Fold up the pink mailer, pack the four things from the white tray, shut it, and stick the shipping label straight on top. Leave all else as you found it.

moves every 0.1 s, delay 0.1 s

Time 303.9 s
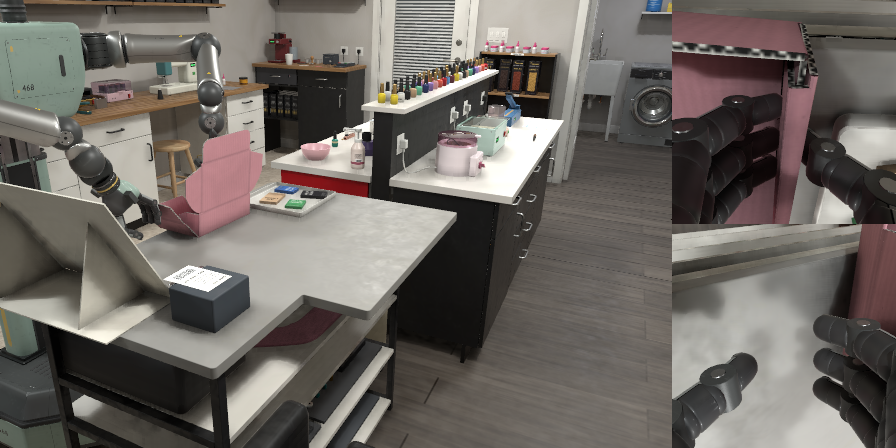C521 R379635584535583543537445575036t500473645i523527646m500527647r477526646e290545527 L416642660516598491549500587004t500513644i523492646m500491646r477491646e391536730

R513488523507499496500
R513488524505499497500r500501500
R514488525r500502500
R513490526498501501500e524493512
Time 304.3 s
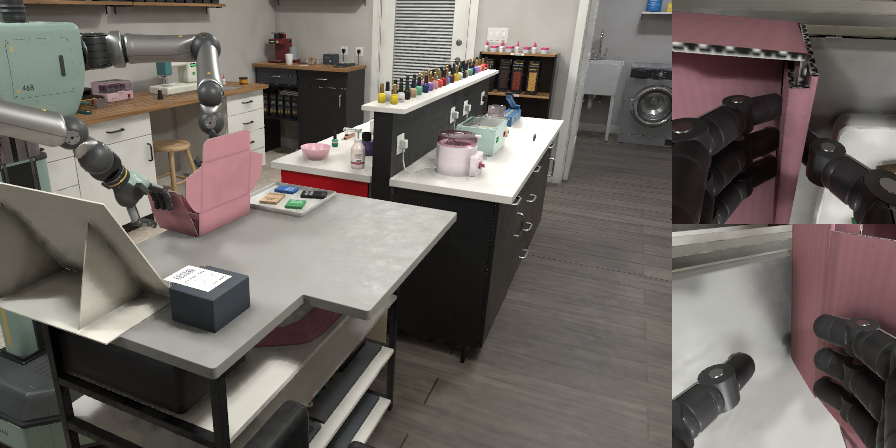C521 R386629595538577551533437571037t500472645i523527647m500527647r477526646e294547529 L416642660516598491549500587004t500513644i523492646m500491646r477491646e391536730

R514493526494501503500
R514496526491501505500
R513502524489501506500
R511506522487501507500m500502500
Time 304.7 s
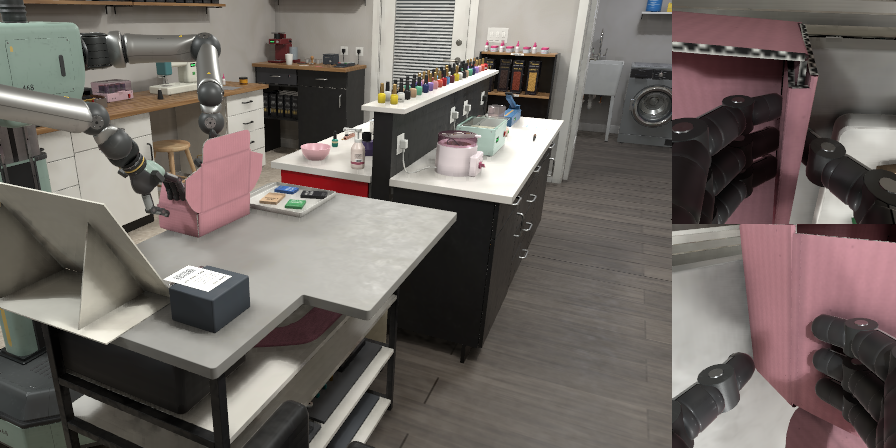C521 R391628606533585541538448577035t500472645i523523645m500524646r477528646e308543538 L416642660516598491549500587004t500513644i523492646m500491646r477491646e391536730

R509510519486502508500i500506501m500504500r500499500
R507513514485502508500i500508502r500499500
R504515508484502508500i500508502m500501500
R502516504483502509500i500506502
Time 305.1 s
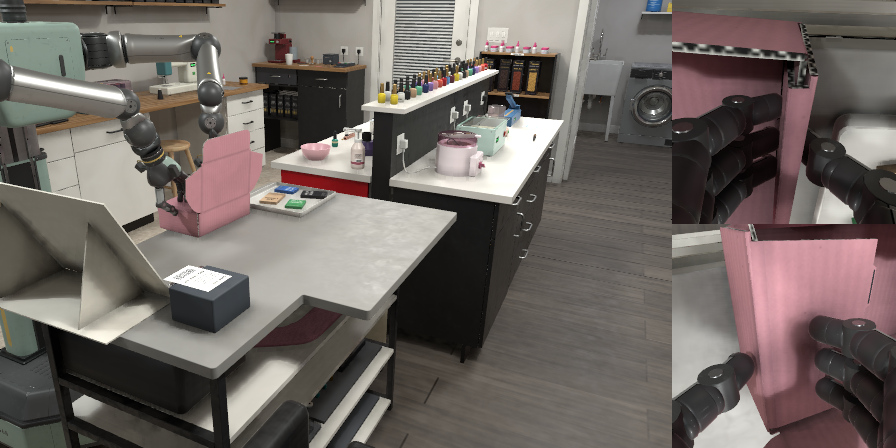C521 R394632611525594524544467584039t500472645i523527646m500528646r477527646e323539553 L416642660516598491549500587004t500513644i523492646m500491646r477491646e391536730

R500517501483502509500m500499500
R499515500484502508500i500501501
R498509499490502505500i500499500
Ri500498500
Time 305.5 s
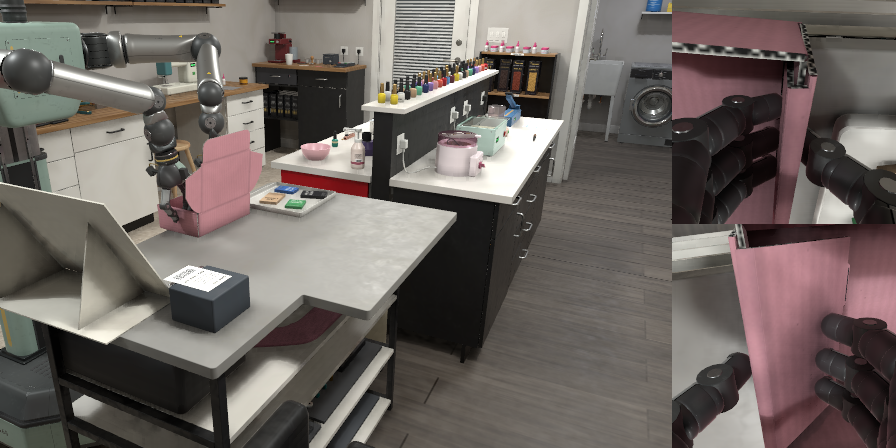C521 R395637612513599502549491587039t500471645i523532648m500528646r477527646e333538568 L416642660516598491549500587004t500513644i523491646m500491646r477491646e391536730

R499501497499500500500i500497499
R499501498i500496499
Ri500496499
Ri500496499
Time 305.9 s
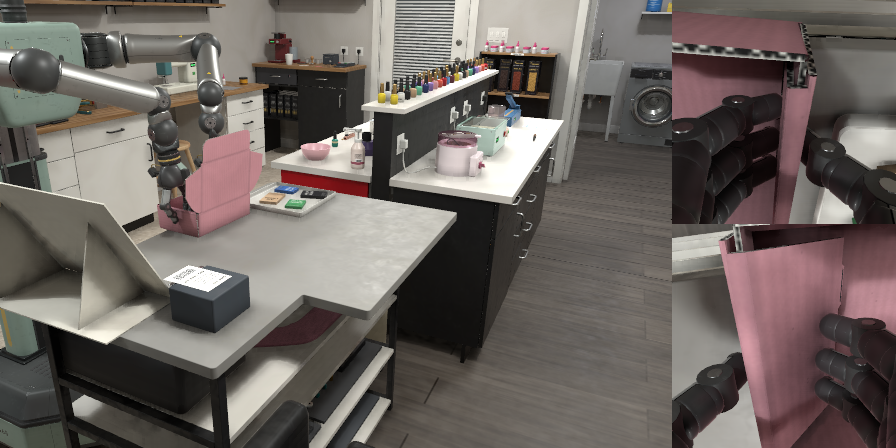C521 R394638612513599501549493587039t500471645i523530647m500527646r477527646e333538569 L416642660516598491549500587004t500513644i523491646m500491646r477491646e391536730

R499501498i500499500r500499500
R498502497499500497500r500496500e499497497
R496504496498500494500
R495504495498500491500m500501500r500496500
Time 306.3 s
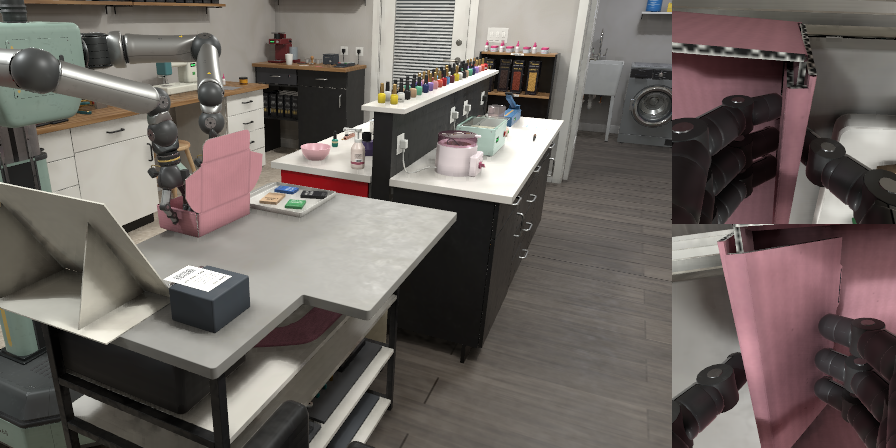C521 R394638611516599500549492587039t500471645i523530647m500527646r477525646e332537567 L416642660516598491549500587004t500513644i523491646m500491646r477491646e391536730

R494505495499499490500r500495500
R495504496498498487500t500505499i500496499m500497499r500498499
R495504498498498483500t500506498r500498499
R495504500498498482500t500506499
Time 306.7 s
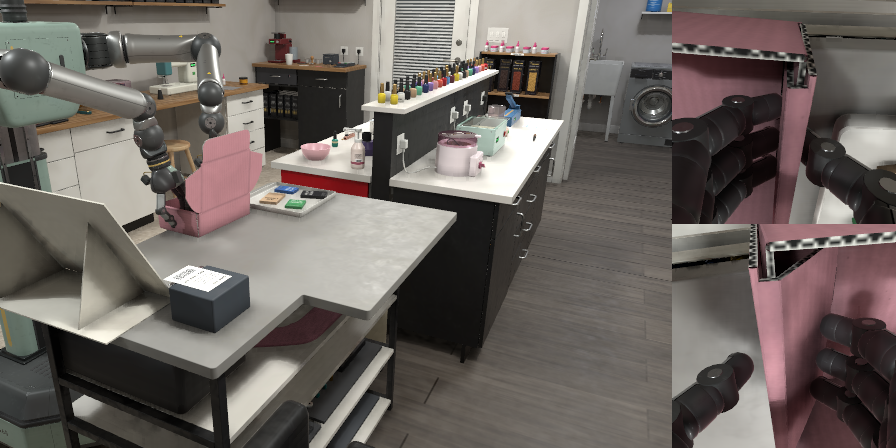C521 R393640610533594497545487588037t500473645i523530647m500527646r477523646e328539559 L416642660516598491549500587004t500513644i523491646m500491646r477491646e391536730

R494504500498498483500t500504499i500496500m500497500r500499500
R496503500499498489500t500504500i500495500m500497500r500498500
Rt500504499i500494499m500497500r500497500
Rt500505499i500494499m500496500r500497500
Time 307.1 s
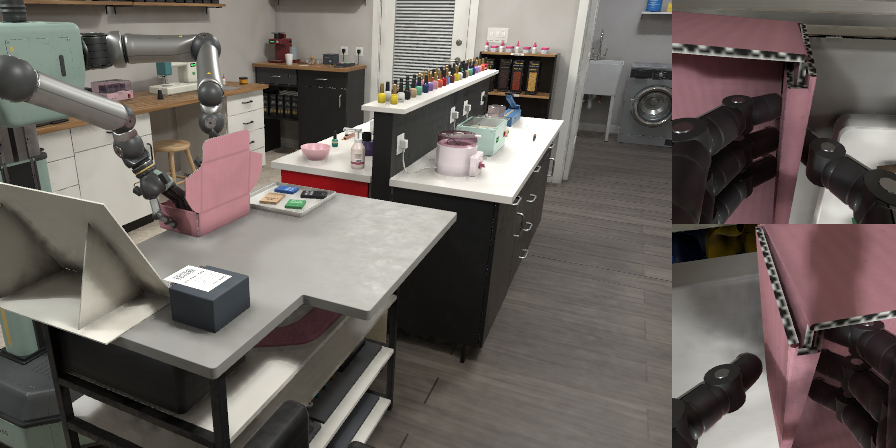C521 R392641610551586497540480590029t500478644i523528647m500524646r477521646e325541555 L416642660516598491549500587004t500513644i523491646m500491646r477491646e391536730

Rt500505499i500493499m500495500r500496500
R499500499t500506499i500493499m500495499r500496499
Rt500506499i500492499m500495499r500496499
Rt500506499i500492499m500494499r500495499
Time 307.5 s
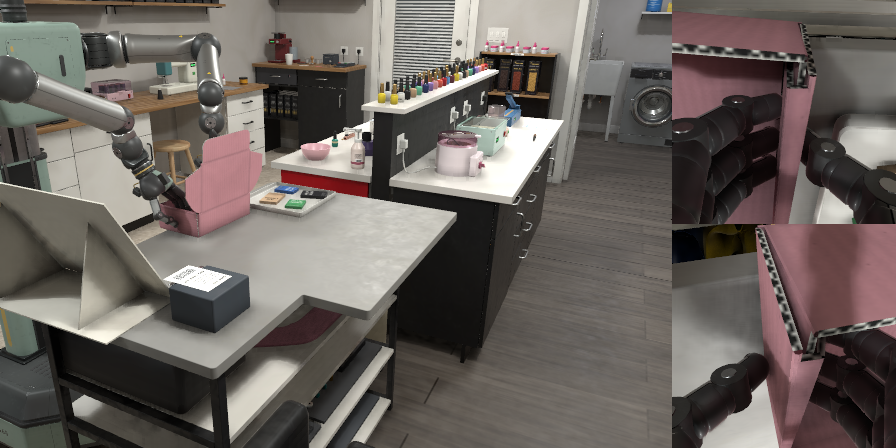C521 R392641610551586497540480590021t500483643i523525646m500521646r477518646e324541555 L416642660516598491549500587004t500513644i523491646m500491646r477491646e391536730

Rt500506498i500492499m500494499r500495499
Rt500507498m500494499r500494499
Rt500508497i500493498m500494498r500494498
Rt500509496m500494498r500493498
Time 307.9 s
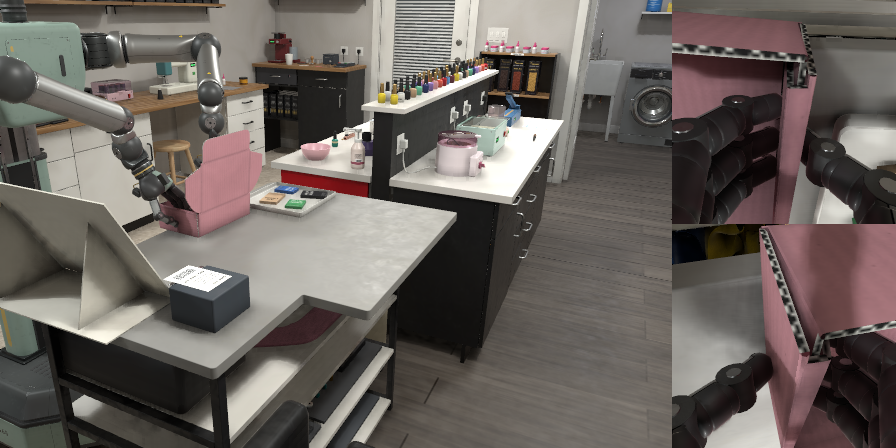C521 R392641610551586497540480590015t500485643i523521646m500518646r477515646e324541555 L416642660516598491549500587004t500513644i523491646m500491646r477491646e391536730

Rt500508498i500494499m500495499r500495499
Rt500505498i500496499m500496499r500496499
hold
Rt500506498i500495499m500496499
hold
Rt500510496i500493498m500494498r500494498
Rt500511496r500493498
Ri500493498m500493498
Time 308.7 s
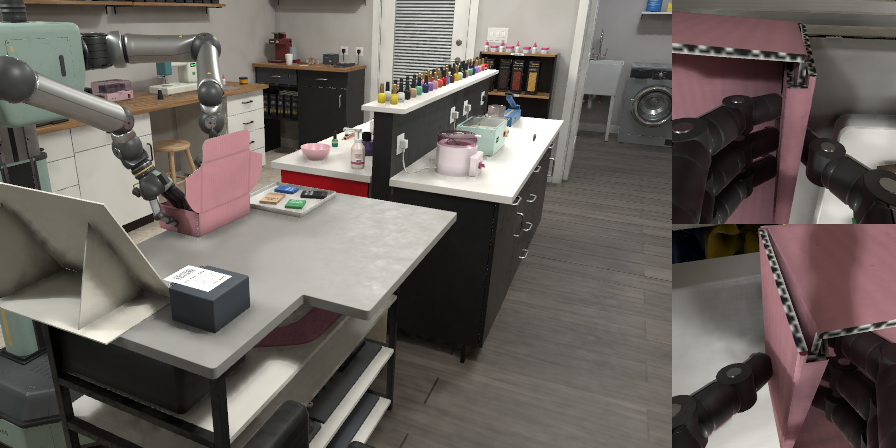C521 R392641610551586497539480590015t500485643i523520646m500517646r477514646e324541555 L416642660516598491549500587004t500513644i523491646m500491646r477491646e391536730

hold
Rt500511496i500492498
Rr500493498
hold
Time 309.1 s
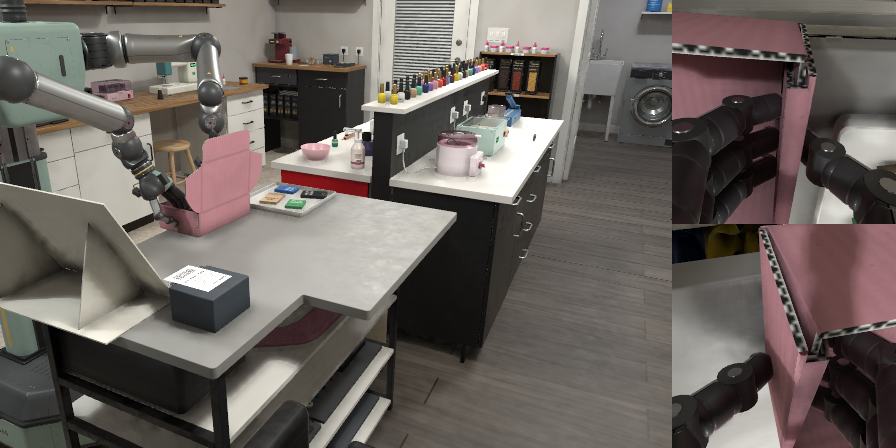C521 R392641610551586497539480590014t500485643i523520646m500517646r477514646e324541555 L416642660516598491549500587004t500513644i523491646m500491646r477491646e391536730

hold
R500499500501499499500
R500499499502499498500
R499499499503498498500
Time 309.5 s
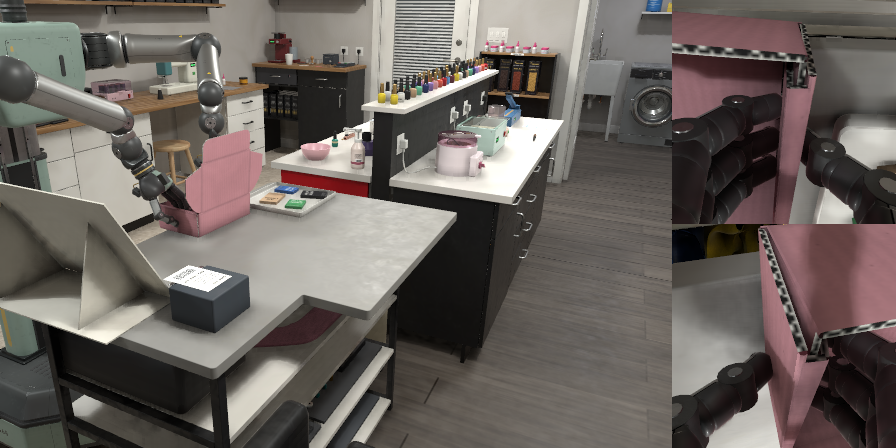C521 R392641610552586498539479590014t500485643i523519647m500517646r477514646e323541553 L416642660516598491549500587004t500513644i523491646m500491646r477491646e391536730

R499499499503498498500
R499499500503498498500t500512495r500492497
R500499500503498499500
R500499500
